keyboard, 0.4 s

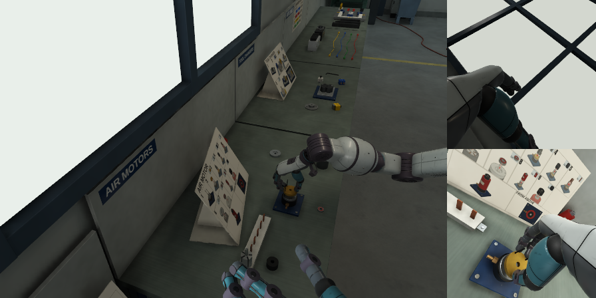R 255 911 1008, 15 99 8, -90 10 42, 36, tips 20 29 153, 34 86 154, 8 84 153. L 64 402 280, -51 -17 84, 75 39 53, 119, tips 21 13 152, 30 -130 154, 6 -130 154. Base. Camera 1003, -1 58 82, 100 2 0

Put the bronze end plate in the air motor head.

R> f10 x15
